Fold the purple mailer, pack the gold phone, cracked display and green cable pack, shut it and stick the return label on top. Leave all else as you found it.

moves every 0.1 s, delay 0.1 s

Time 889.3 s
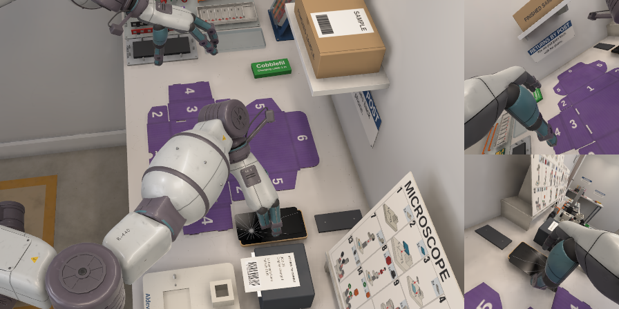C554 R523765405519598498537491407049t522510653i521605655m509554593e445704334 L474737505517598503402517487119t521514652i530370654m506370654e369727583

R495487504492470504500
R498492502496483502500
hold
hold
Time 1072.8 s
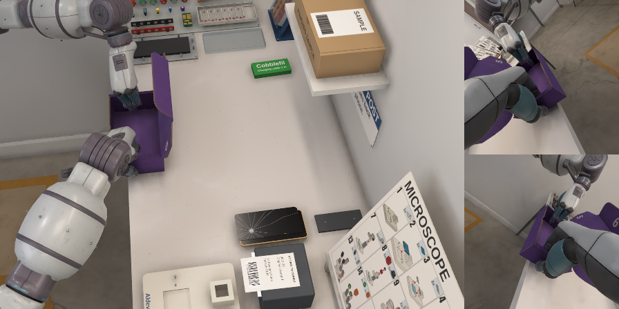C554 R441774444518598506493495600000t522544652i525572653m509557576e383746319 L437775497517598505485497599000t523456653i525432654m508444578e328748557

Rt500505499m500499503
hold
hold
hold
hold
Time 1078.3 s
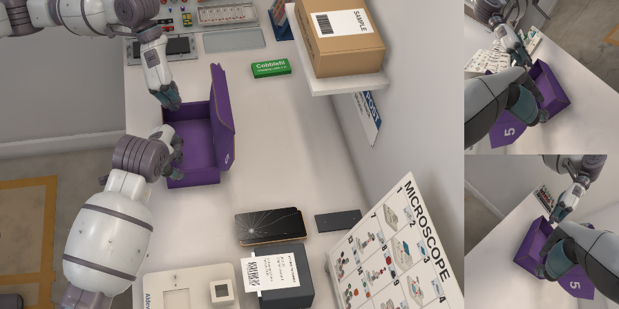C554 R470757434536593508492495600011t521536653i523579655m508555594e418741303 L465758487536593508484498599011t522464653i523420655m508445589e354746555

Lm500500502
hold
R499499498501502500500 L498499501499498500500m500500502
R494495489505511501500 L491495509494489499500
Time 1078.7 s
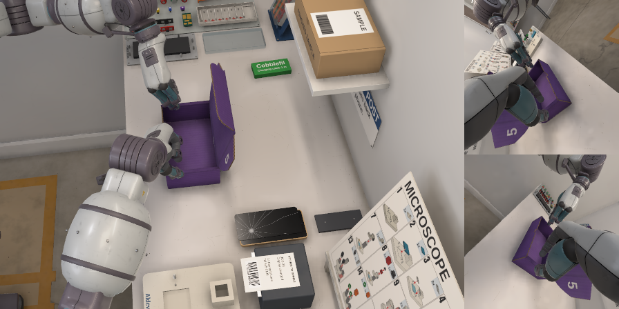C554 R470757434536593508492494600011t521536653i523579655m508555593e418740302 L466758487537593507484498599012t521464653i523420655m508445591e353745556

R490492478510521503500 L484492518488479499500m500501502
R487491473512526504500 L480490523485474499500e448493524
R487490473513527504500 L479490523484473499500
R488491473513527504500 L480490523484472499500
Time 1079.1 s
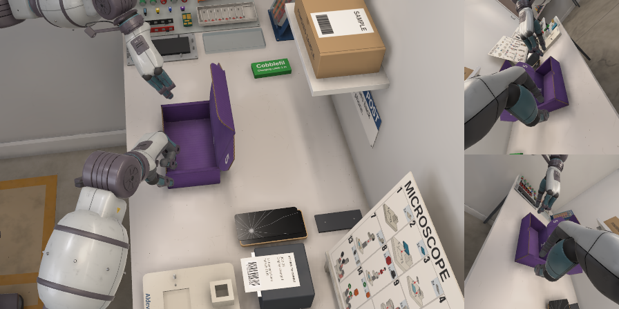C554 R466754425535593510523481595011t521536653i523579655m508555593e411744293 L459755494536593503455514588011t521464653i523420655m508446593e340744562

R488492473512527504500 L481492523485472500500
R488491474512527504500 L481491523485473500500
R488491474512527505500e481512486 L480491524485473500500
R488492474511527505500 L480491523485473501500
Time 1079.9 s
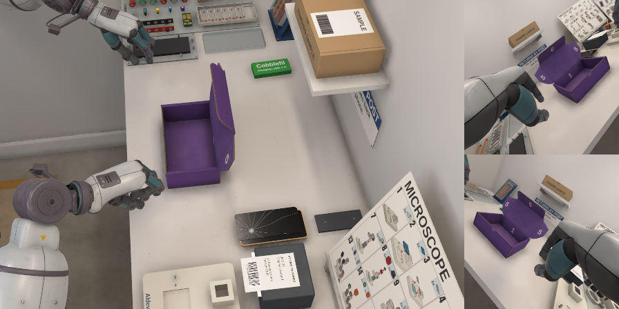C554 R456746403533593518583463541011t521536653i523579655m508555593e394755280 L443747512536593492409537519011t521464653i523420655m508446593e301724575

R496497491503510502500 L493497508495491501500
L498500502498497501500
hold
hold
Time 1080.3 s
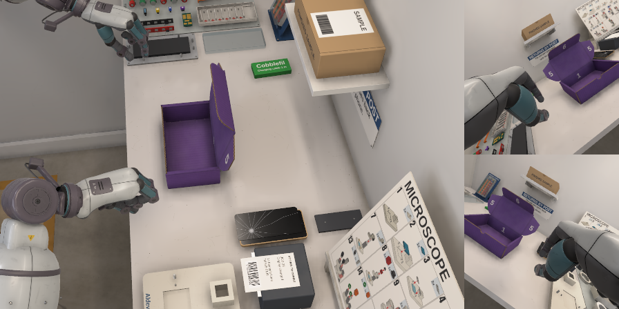C554 R454745399532593519589463528011t521536653i523579655m508555593e393757280 L441745515535593490407536505011t521464653i523420655m508446593e296709577

hold
hold
R499500499 L499499500
L499499500
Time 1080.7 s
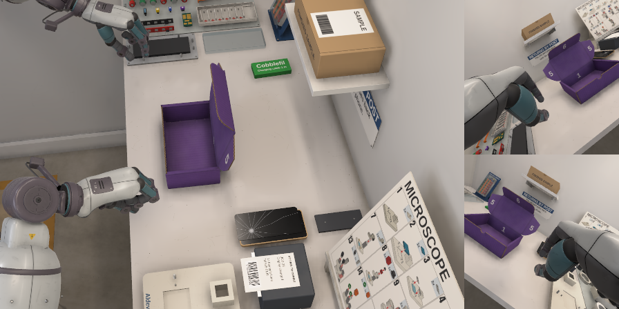C554 R454745400532593518589464528011t521536653i523579655m508555593e393757281 L441745515535593490407536505011t521464653i523420655m508446593e296710577

R499500500
hold
hold
Ri500501500
Rt500495502i499510501m500500503
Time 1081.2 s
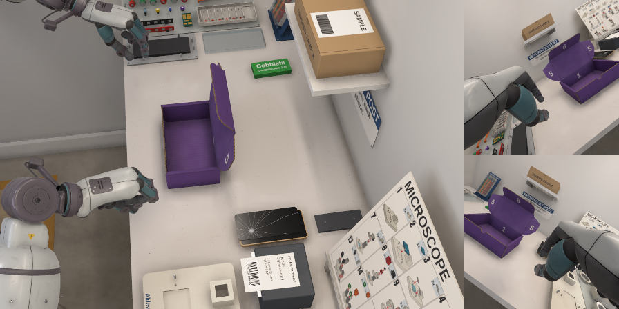C554 R454745400532593518589464528011t521536653i523579655m508555593e393757281 L440745515535593490407536505011t521464653i523420655m508446593e296708577

Rt499471502i499535498m499511522
Rt497446495i499555490m497547545
Rt499435482i505565477m499589538
Rt500447477i504545480m500591516
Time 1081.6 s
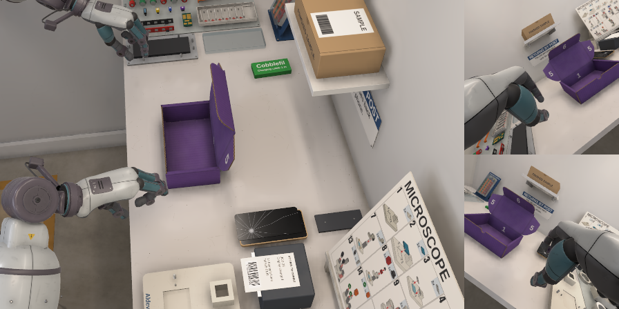C554 R454745400532593518589464528081t520499654i525622651m508578629e393757281 L440745515535593490407536505011t521464653i523420655m508446593e296708577

Rt500470481m498558497
Rt502488490i503511493m499523494
Rt502495495m499510495
Rt501498497
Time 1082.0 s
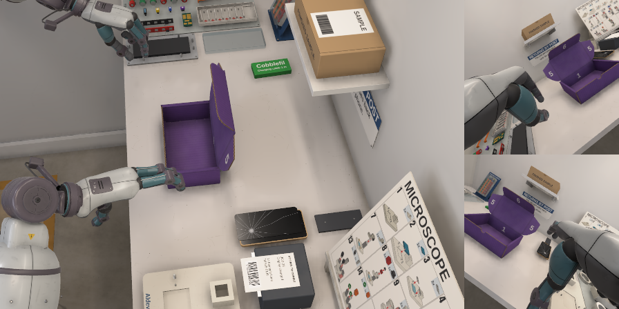C554 R454745400532593518589464528119t521457632i529657633m506655635e393757281 L440745515535593490407536505011t521464653i523420655m508446593e296708577

hold
Lt500507502i499489500m500499504
Lt498532502i499463497m498486525
Lt498557494i501442489m497447546
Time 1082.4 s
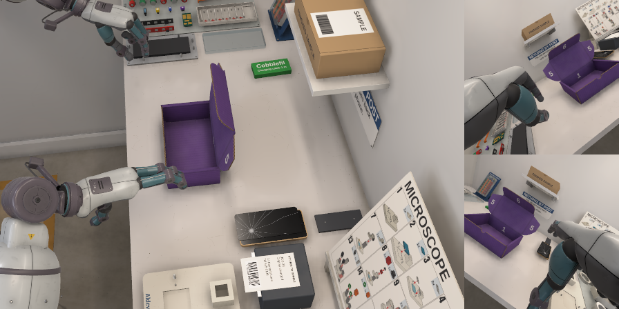C554 R454745400532593518589464528119t521456630i530660631m506660631e393757281 L440745515535593490407536505017t521467654i523415655m508445596e296708577

Lt499565482i505440481m495417539
Lt499549478i508456479m499409513
Lt500528481
Lt502512488i503488491
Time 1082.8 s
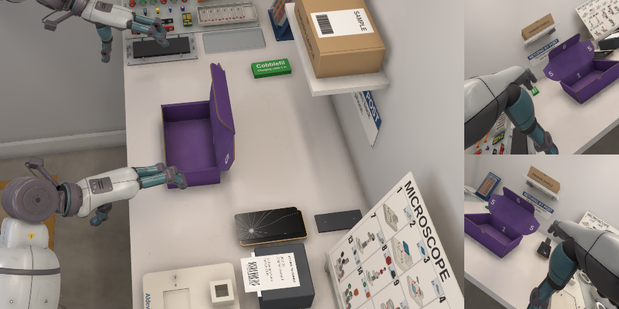C554 R454745400532593518589464528119t521456630i530660631m506660631e393757281 L440745515535593490407536505119t520537638i528348636m504356639e296708577

Lt502505494m501491495
hold
R504501500500500501500t501502502i500497503m500498502
R521503499498502503500t500501501i500498501m500499500
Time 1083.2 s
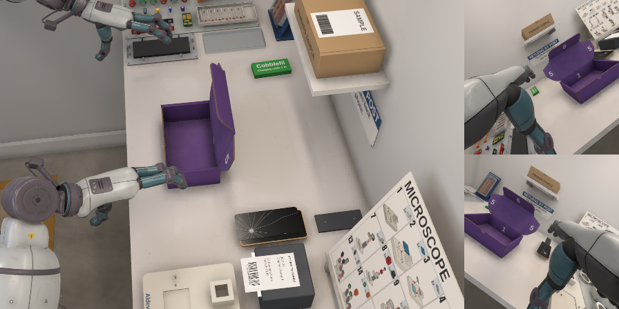C554 R454745400532593518589464528119t521456630i530660631m506660631e393757281 L440745515535593490407536505119t521544630i530340630m506340631e296708577

R541505497496505506500t500505504i500495503m500498501e519492515
R551506497495506507500t500502501i500499501m500498502e523490519
R552506497495506507500t500503502i500497502m500499501e523491521
R551506497496505506500t500500499i500501500m500500501e522492522
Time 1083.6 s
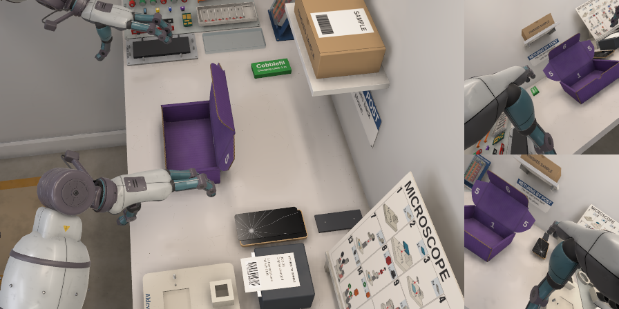C554 R471747398525596511593473524119t521459633i529656634m506658633e400755286 L440745515535593491407536505119t521544630i530340630m506340631e296708577

R551505497495505506500m500500501e522491523
R551505497495506506500e523490525
R552506497495506506500m500499501e522489525
R552508498494505505500t501499500e522488527
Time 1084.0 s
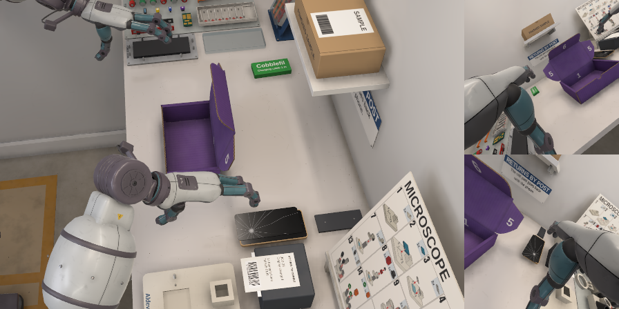C554 R492750397515599502597485519119t521460633i529657634m506658634e409750296 L440745515535593491407536505119t521544630i530340630m506340631e296708577

R551508499494505505500e521487529
R546516504494504504500e519491531
R542525509493502503500e517493532
R538533514491501503500
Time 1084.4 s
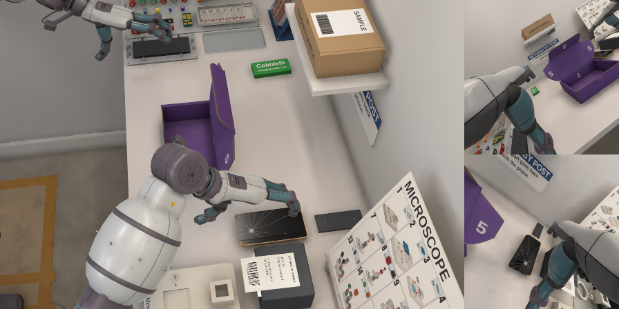C554 R512755397506600492599495514119t522459633i529657634m506657634e419745309 L440745515535593491407536505119t521544630i530340630m506340631e296709577

R532533516492501502500
R518522511495500500500
R506508504
hold
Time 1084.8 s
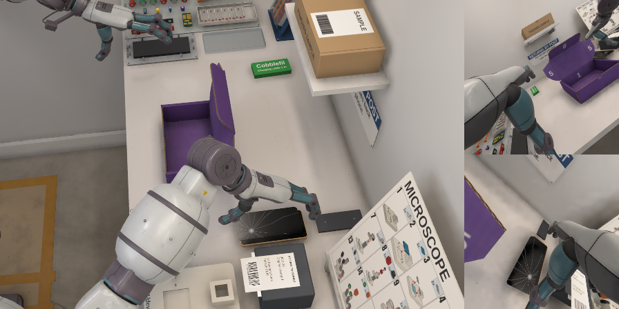C554 R523766402502598483599500513119t522459633i529657634m506657634e424744322 L441746516535593490407536505119t521544630i530340630m506340631e296709577

hold
R504509503
R508518506500499500500
R506524505
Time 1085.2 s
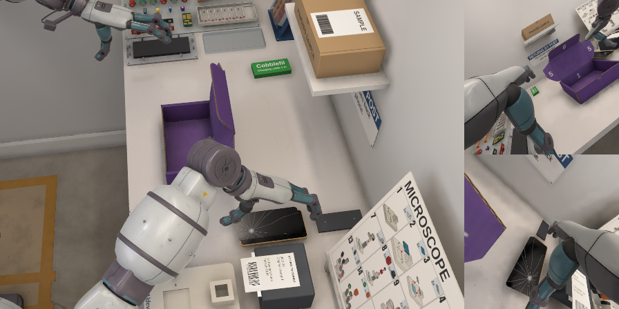C554 R524768403503598483599499513119t522459633i529657634m506657634e424745322 L440745515535593490407536505119t521544630i530340630m506340631e296708577

R502523501
R500519499
R500513500
R499507501
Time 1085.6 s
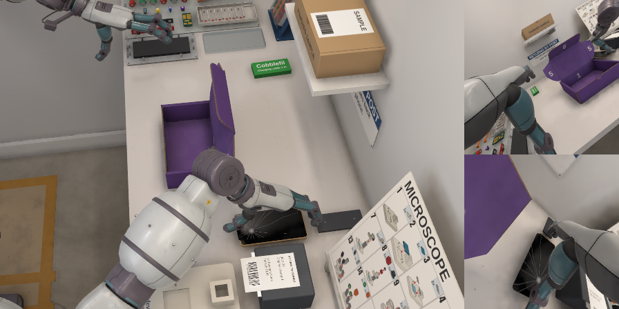C554 R525777403504598483599499514119t522459633i529657634m506657634e423748324 L440745515535593490407536505119t521544630i530340630m506340631e296708577

R499503501
R500500500
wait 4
R501500500
hold
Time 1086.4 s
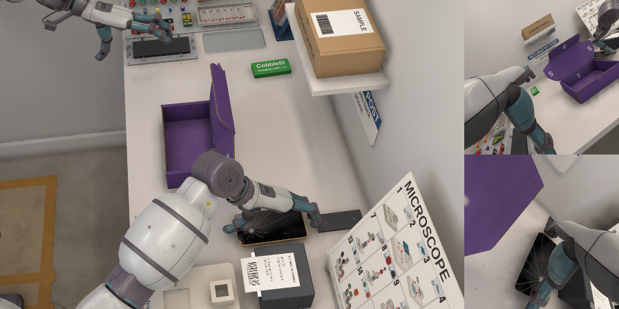C554 R525778403504598483599499514119t522459633i529657634m506657634e422749324 L440745515535593490407536505119t521544630i530340630m506340631e296708577

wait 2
Rt500504504i500496503m500497503
Rt500508508i500493507m500493507
Rt500511509i500490509m500490509
Rt500512508i500489509m500489509
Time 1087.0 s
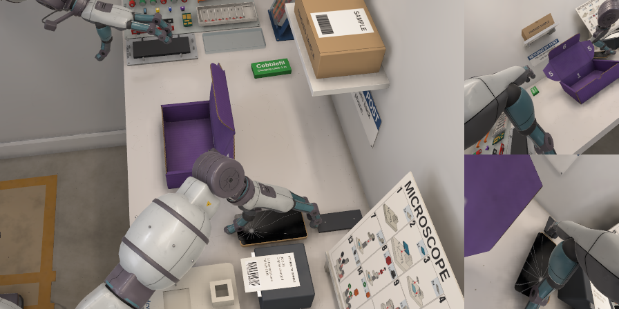C554 R525778403504598483599499514119t521462636i529654636m506655637e422749324 L440745515535593490407536505119t521544630i530340630m506340631e296708577

Rt500501502i500488508m500489508
Rt500494495i500493505m500489508
R500502500t500498498i500496501m500499499
Rt500503500
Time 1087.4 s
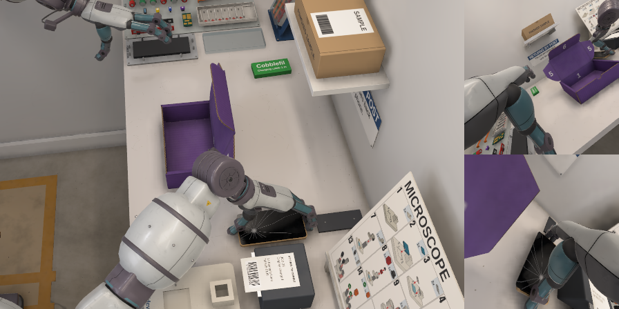C554 R526777403504598483599498514119t521466640i529644645m506643648e422749324 L440745515535593490407536505119t521544630i530340630m506340631e296708577

Rt500507505i500496502m500500499
Ri500496502m500498501
Rt500504503i500495503
Ri500494503
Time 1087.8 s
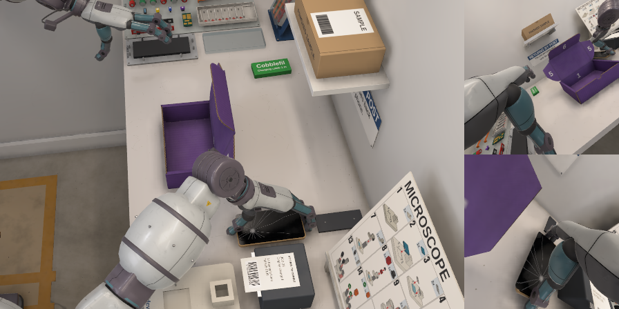C554 R525778403503598483599499514119t521467641i529643646m506643647e422749324 L440745515535593490407536505119t521544630i530340630m506340631e296708577

Ri500492503
Rt499502501i500491504m500496501
Rt499503501i500490504
hold
Rt499503501i500489504m500495501
Rt499503501i500488504
Rt499504502i500487505m500494502
R500498500
R500494500t499505502i500485506m500493502e503494498
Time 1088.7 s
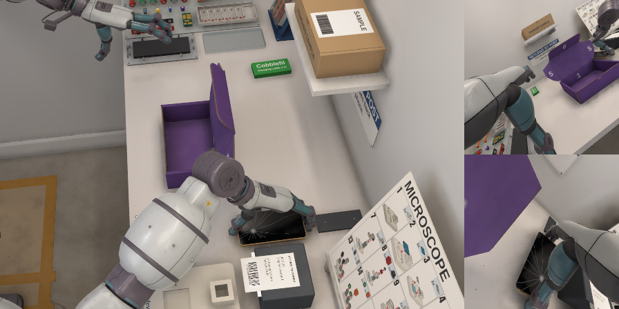C554 R525778403503598483599499514119t522470643i530644645m506644646e422749324 L440745515535593490407536505119t521544630i530340630m506340631e296708577

R500489500
R500486500t498506502i500484506
R500488500
R500493500
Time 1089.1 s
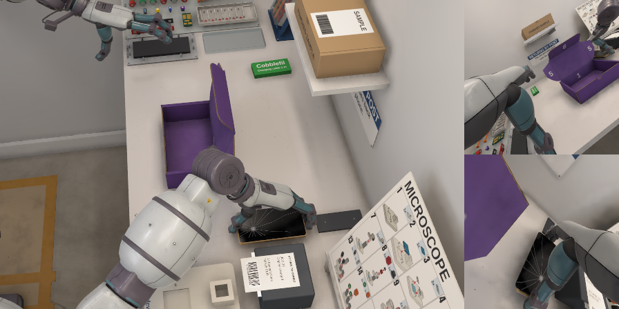C554 R525775403504598483599499514119t523469643i530643646m506643647e423747323 L440745515535593490407536505119t521544630i530340630m506340631e296708577

hold
hold
hold
R495483497t496505502i500483506m500492502
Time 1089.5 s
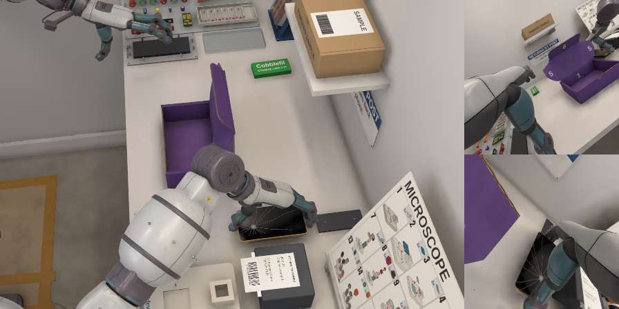C554 R525773403504598483599499514119t523470643i530643646m506643647e423746323 L440745515535593490407536505119t521544630i530340630m506340631e296708577

R491467494
R489459488
R486464483500498501500
R473476482499491502500e493493470
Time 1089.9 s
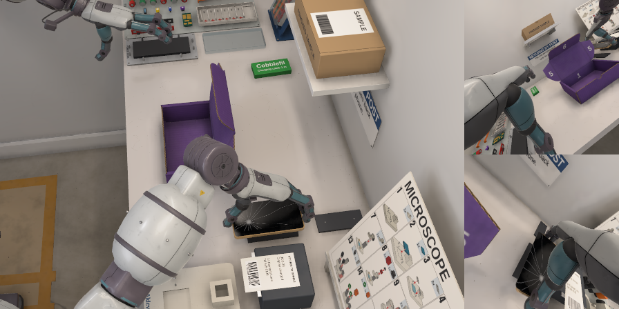C554 R522761400504598483599499515119t521470643i530643646m506643647e424743320 L440745515535593490407536505119t521544630i530340630m506340631e296708577

R457490484499483503500t499505502i499482506e485500460
R447497487499479504500e480505458
R445497492500478504500e479504461
R444498498500477504500
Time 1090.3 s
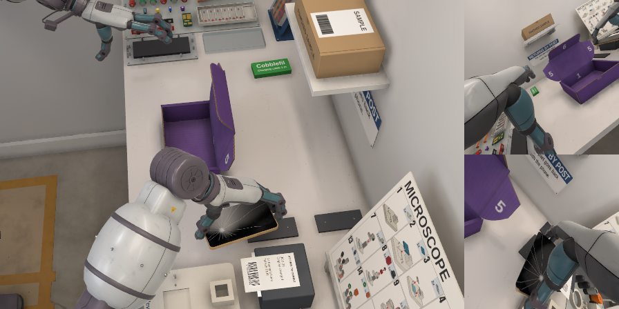C554 R504756393505598483592502538119t522469643i530643646m506643647e418743305 L440745515535593490407536505119t521544630i530340630m506340631e296708577

R443499503501477502500
R444499509503476499500
R445500515504475498500
R450500521504474497500
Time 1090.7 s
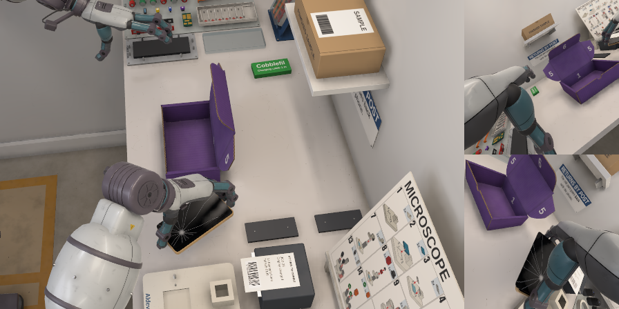C554 R480756396511599487574500568119t522469643i530643646m506643647e409746291 L440745515535593490407536505119t521544630i530340630m506340631e295708577

R456501528503473496500
R468502536501472496500e501504504
R480503543500471497500e512501517
R489502548499471497500
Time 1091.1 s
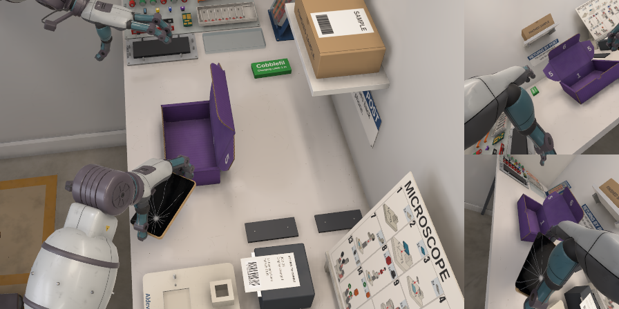C554 R464756409522598496541494591119t522469643i530643646m506643647e405749288 L440745515535593490407536505119t521544630i530340630m506340631e296708577

R493502550499472496500
R496501552498474496500
R498502553498477496500
R504501554500483497500
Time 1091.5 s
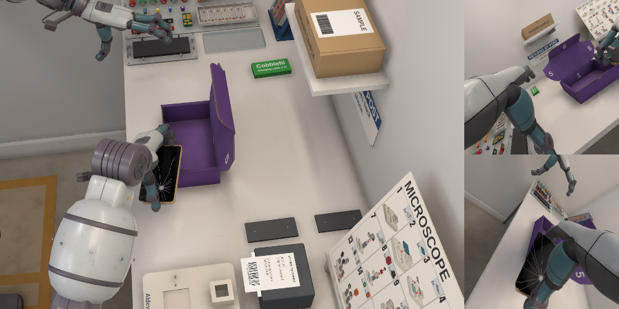C554 R461757430527596503502496600119t522469643i530643646m506643647e414749302 L440745515535593491407536505119t521544630i530340630m506340631e296709577

R510501554501490499500
R513501554501495500500
R513500550501497500500
R508500531501498499500
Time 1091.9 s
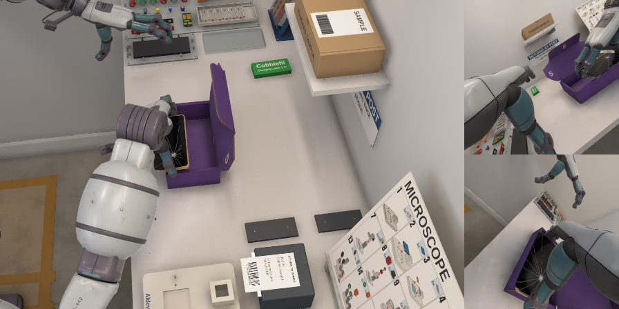C554 R466758453528596507487496599119t522469643i530643646m506643647e422749323 L440745515535593491407536505119t521544630i530340630m506340631e296709577

R503499511
hold
hold
hold
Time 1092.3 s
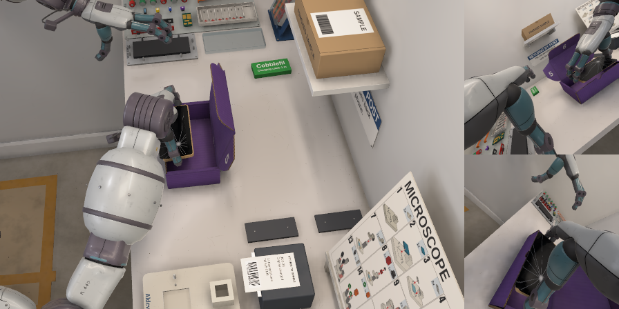C554 R467758459528595508486496599119t522469643i530643646m506643647e424748331 L440745515535593490407536505119t521544630i530340630m506340631e296708577

hold
R510503502
R520508503m501491502
R522513503
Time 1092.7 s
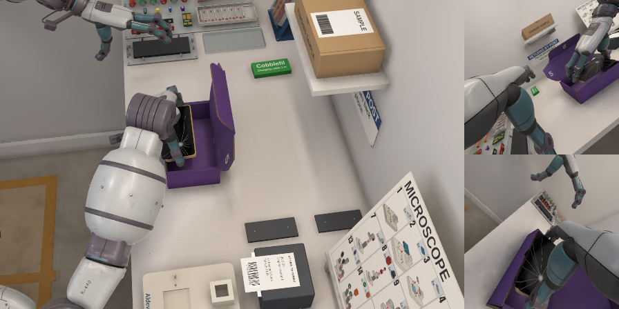C554 R470759459529595508486496599119t522469643i530643646m506643647e424749331 L440745515535593490407536505119t521544630i530340630m506340631e296708577

R517517502
R510521501
R504525500501500500500e495509497
R501524500501500502500
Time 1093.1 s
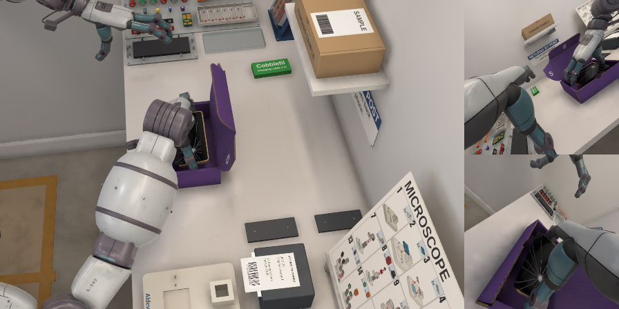C554 R476767460528596508486496599119t522469643i530643646m507643647e424750333 L440745515535593490407536505119t521544630i530340630m506340631e296708577

R501519499500500503500
R501515500500500504500
R501512500499500504500
R500507500499500503500
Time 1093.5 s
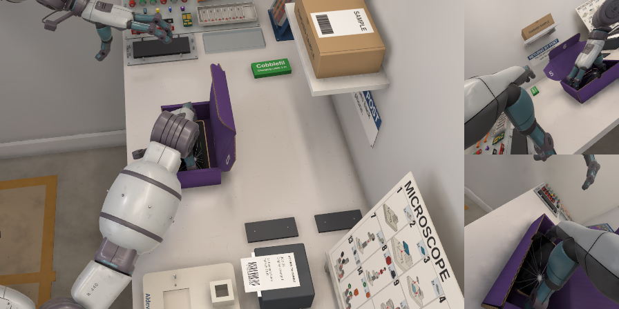C554 R476775460523597508486495599119t522469643i530643646m507643647e422754333 L440745515535593490407536505119t521544630i530340630m506340631e296708577

hold
hold
hold
R500500500t497503501i499491503m500496501
R500500500t499500500i500500501m500500501
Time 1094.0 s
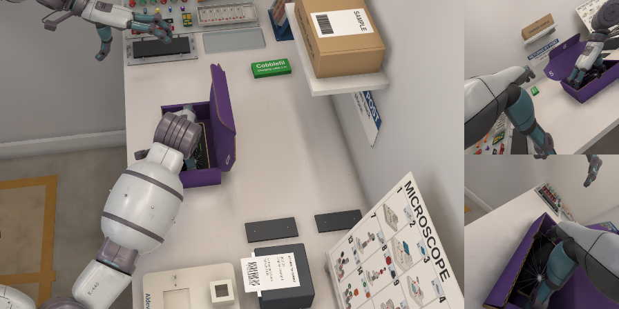C554 R476777460522597508486495599119t522469643i530643646m507643647e422754334 L440745515535593490407536505119t521544630i530340630m506340631e296708577

Ri500501500m500501500
Rt499499499i500500499m500500499
Rt499498498i500499499m500500498
Ri500501498m500501498
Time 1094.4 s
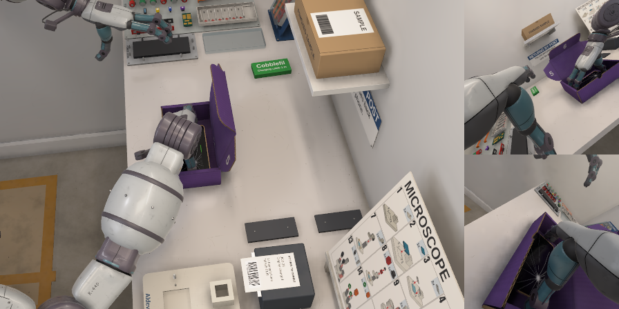C554 R476777460522597508486495599119t521469643i530644645m507644646e422754334 L440745515535593490407536505119t521544630i530340630m506340631e296708577

Rt501497498i500502499m500502499
Rt501497498
Rt501496498m500502499
Rt501496498
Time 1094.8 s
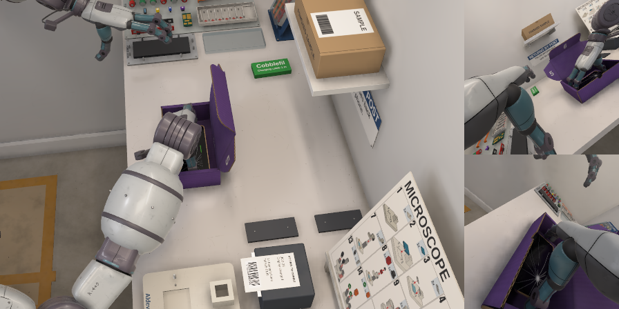C554 R476777460522597508486495599119t522468641i530646644m507645645e422754334 L440745515535593490407536505119t521544630i530340630m506340631e296708577

R500496500500500498500
R499488500500500495500t500501500i499500499m499502499
R497478500500500494500t499500499i499499500m499502499
R496469500t499503501i500497501m499500500
